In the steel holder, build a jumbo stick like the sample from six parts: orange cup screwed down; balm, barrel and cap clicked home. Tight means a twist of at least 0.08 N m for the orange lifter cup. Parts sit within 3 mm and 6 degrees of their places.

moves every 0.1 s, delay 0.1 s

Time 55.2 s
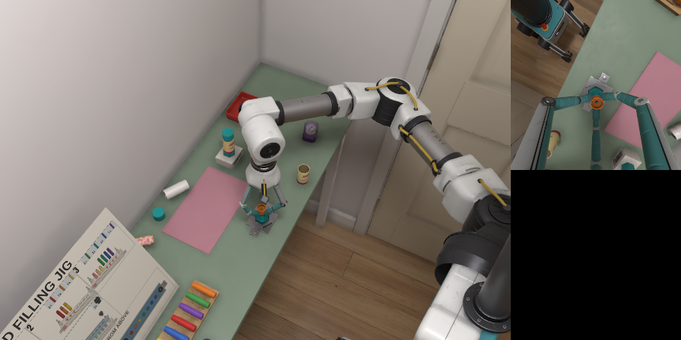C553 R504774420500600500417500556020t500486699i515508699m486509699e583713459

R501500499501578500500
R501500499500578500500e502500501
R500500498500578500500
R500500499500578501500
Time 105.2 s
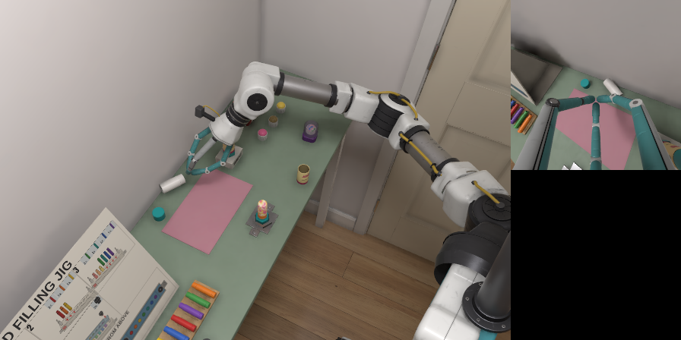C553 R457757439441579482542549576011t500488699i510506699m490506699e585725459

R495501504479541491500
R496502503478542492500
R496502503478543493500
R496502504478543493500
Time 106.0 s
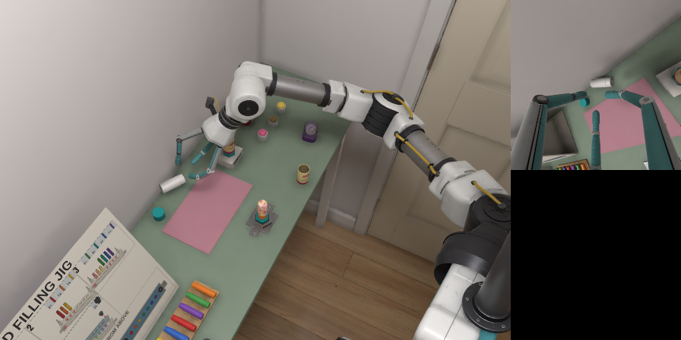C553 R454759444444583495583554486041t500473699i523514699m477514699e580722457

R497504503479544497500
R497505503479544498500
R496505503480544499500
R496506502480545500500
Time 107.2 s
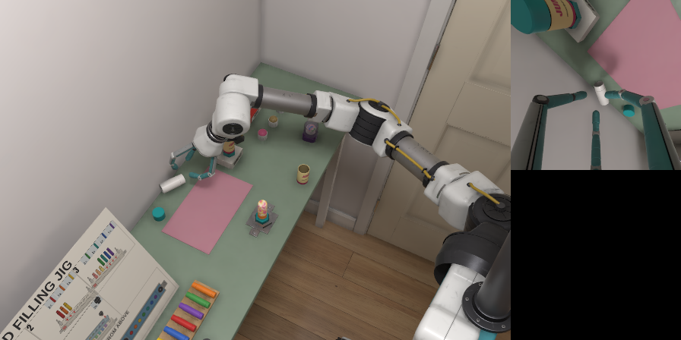C553 R451767449452586515474503403041t500473699i523514699m477514699e572725452

R497515502486538506500
R498513501488532506500
R499511500491524505500
R499508500494517504500
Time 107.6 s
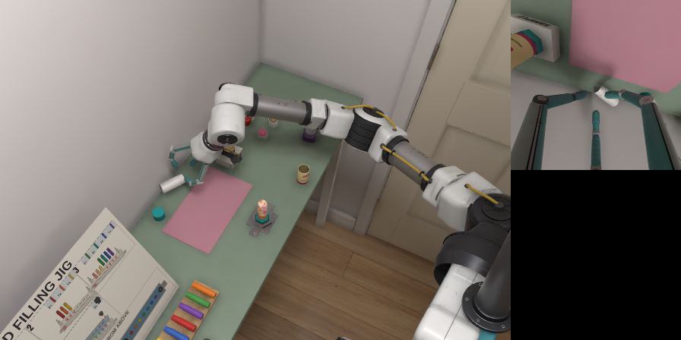C553 R450772451455587522435485425041t500473699i523514699m477514699e569729450

R499504499497510502500
hold
hold
R501499499
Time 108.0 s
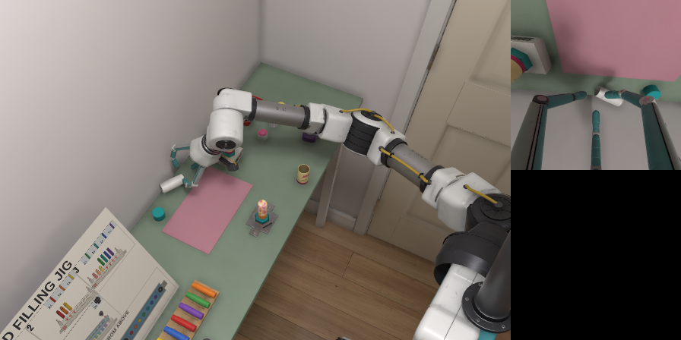C553 R450774451456586524425479437041t500473699i523514699m477514699e569730449

R501499499
hold
R499505500
R497513501
R495520501499501500500
R496521501
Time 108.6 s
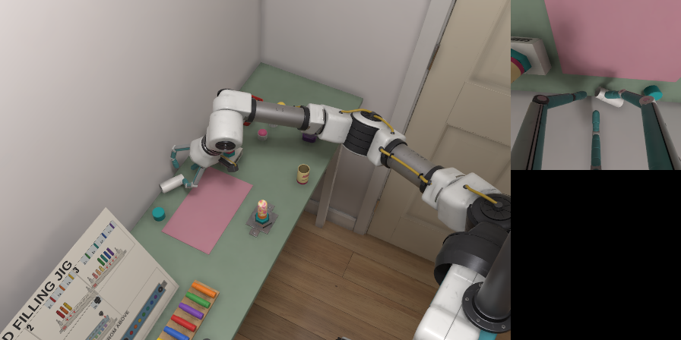C553 R450776452456586524425479437041t500473699i523514699m477514699e569731449

R497517500
R499513500
hold
R500504499
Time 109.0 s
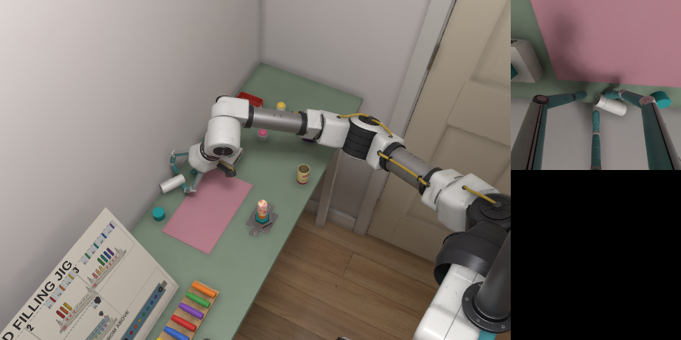C553 R449782452456587523424478438041t500473699i523514699m477514699e568734448

hold
hold
Rm509494501
Rm518490494
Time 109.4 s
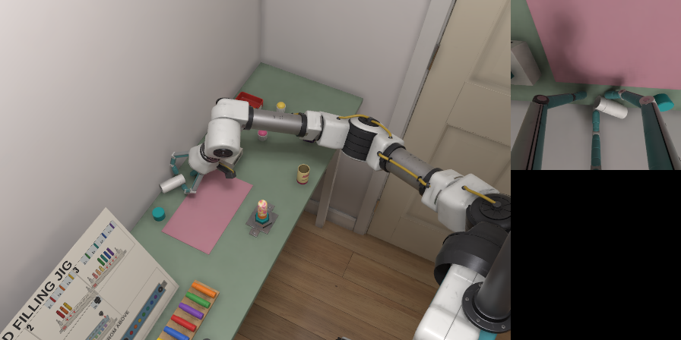C553 R449784452456587523424478438041t500473699i523514699m477513700e568735448

Ri490494501m518490494
Ri484490496m518491493
Rm518493492
Ri484492494m519497493
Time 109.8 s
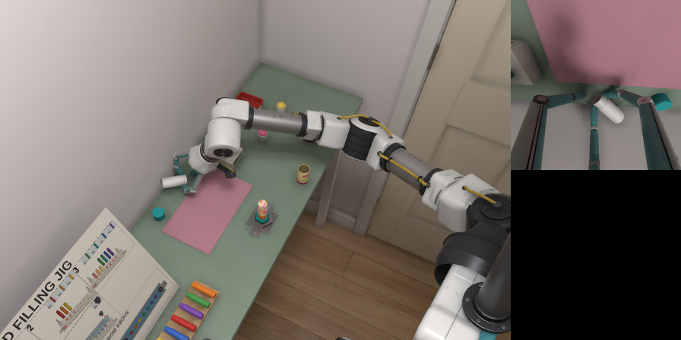C553 R448783452456587523425478438030t500473699i523511701m488501696e568734448

Ri485494495m518502494
Ri485493495m516504496
Ri485492495m515505497
Ri485491495
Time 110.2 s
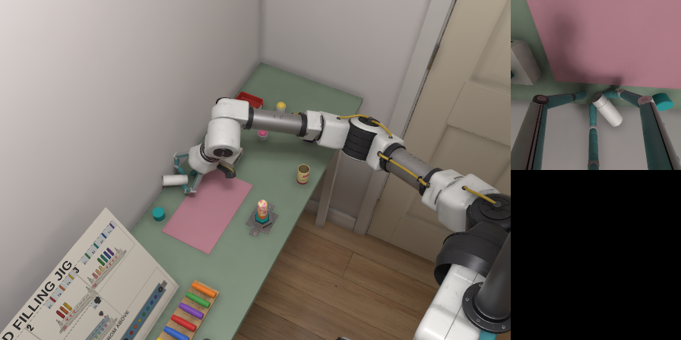C553 R448783452456587523425478438029t500473699i523512700m490499694e568734448

hold
hold
Ri488496500m490505499
Rm492504498
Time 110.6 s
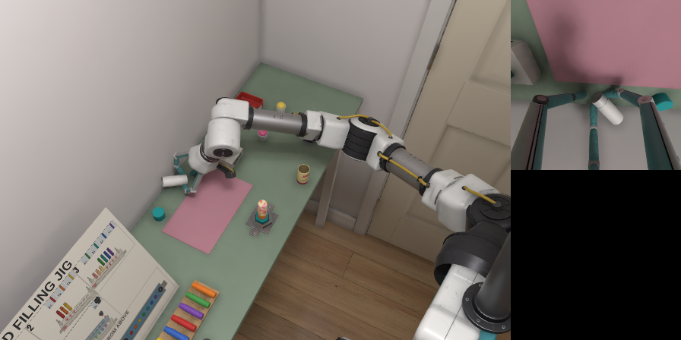C553 R448783452456587523425478438030t500473699i523511700m489500695e568734448

Ri489497500m493504497
Ri493498499m498503498
Ri493498499m504502500
Ri492498499m510500502
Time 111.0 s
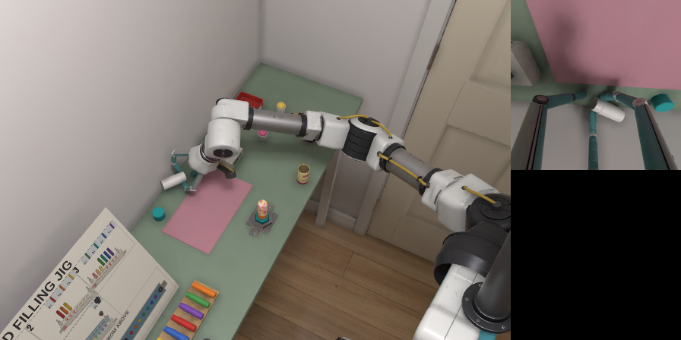C553 R449784452456587523424478438032t500473699i514508701m477506693e568735448

hold
hold
Ri491498498m511494497
Ri490497499m516491495
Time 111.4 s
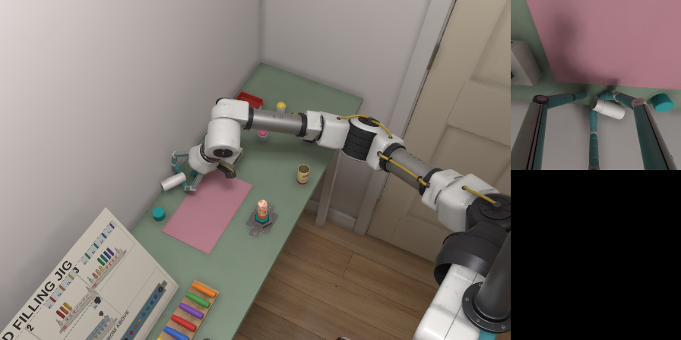C553 R449784452456587523424478438032t500473699i515508702m479506697e568735448

Ri489497499m518491494
Rm520495493
Rm520501494
Rm518506495
